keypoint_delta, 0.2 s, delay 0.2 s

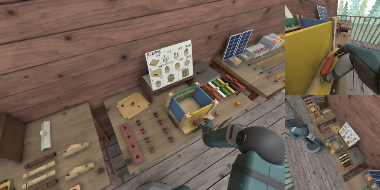R 408 823 385, -26 79 56, 90 -2 44, 54, tips 16 -1 125, 15 93 126, 6 44 68. Base. Head 70 53. Camera 873, 0 80 61, 100 0 0

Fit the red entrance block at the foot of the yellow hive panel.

R495505512511496511484496498t500511501i500488501m500500500 B500500500
